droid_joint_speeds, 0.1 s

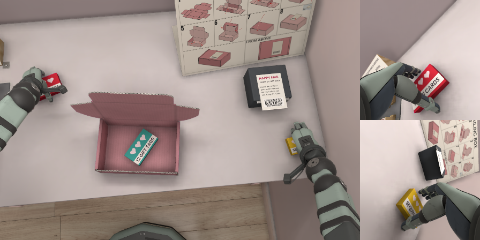R joints 118 38 8 79 -1 -1 -71, 614 -416 823, 14 -30 -94, 90 43 0, 78, tips 12 -6 104, 18 83 106, 3 85 105, -11 85 102. L joints 105 31 33 60 38 2 -17, 655 404 824, 0 0 -100, -82 -57 0, 81, tips 13 10 103, 18 -86 105, 3 -88 105, -11 -89 102. Torso joints 686. Base. Camera 362 -78 1785, 26 4 -97, 17 -98 1

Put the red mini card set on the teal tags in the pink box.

[-0.10, -0.01, 0.02, -0.06, -0.03, 0.02, 0.01, 0.09, 0.000, 0.000, 0.000, 0.000, -0.030, 0.000, 0.000, -0.010, 0.000, 0.000, 0.000, 0.000, -0.08, -0.01, -0.01, -0.05, -0.05, 0.00, 0.00, 0.00, 0.000, -0.010, 0.010, -0.001, 0.027, 0.009, 0.000, -0.010, 0.000, 0.000, 0.000, 0.000, 0.000, 0.000, 0.000, 0.00]
